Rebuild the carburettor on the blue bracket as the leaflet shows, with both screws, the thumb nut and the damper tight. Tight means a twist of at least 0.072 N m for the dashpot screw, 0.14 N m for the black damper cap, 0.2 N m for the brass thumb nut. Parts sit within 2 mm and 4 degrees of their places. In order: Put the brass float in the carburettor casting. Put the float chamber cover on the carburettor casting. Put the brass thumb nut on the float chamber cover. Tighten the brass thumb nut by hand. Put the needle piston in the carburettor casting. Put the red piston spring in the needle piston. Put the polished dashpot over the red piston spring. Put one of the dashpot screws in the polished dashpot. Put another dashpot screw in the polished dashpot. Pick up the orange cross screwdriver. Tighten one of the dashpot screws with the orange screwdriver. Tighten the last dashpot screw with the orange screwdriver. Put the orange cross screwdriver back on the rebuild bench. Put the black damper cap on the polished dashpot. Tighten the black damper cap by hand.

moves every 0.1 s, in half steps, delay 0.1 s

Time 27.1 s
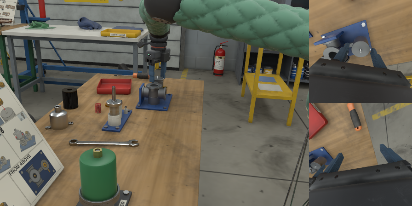C521 R503577636500600500528500596110e624524676 L502594571500600500562500579064e510505448

L493454492500494500500
L478454482500484500500
L452466466500472500500e500494482
L429486454500458500500e498502479
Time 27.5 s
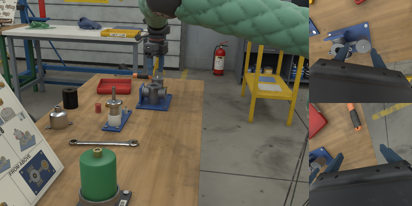C521 R504577636500600500528500596110e624524676 L496586567500600500552500585064e510501444

L412506443500444500500e495514475
L402522438500434500500e493524474
L399532434502428501500e491530478
L402540438502428501500e490536484
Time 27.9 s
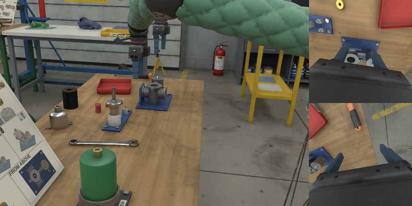C521 R503577636500600500528500596110e624524676 L476590555500600500509500600064e510503436

L409546442500432500500e490542493
L416550445500436500500e491542500
L426552451499446502500
L443550462499462502500
